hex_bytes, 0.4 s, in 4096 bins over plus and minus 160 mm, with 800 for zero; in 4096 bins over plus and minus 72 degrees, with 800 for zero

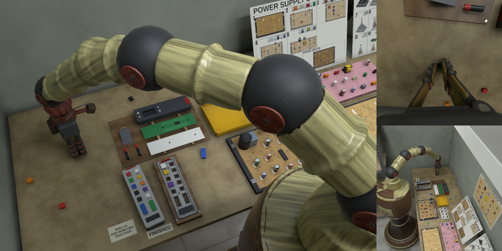R -343 929 591, -1 100 0, 49 0 -87, 15. Base. Camera 957, 1 80 60, 100 -2 0

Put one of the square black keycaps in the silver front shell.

8198156D8800800800E93800800800
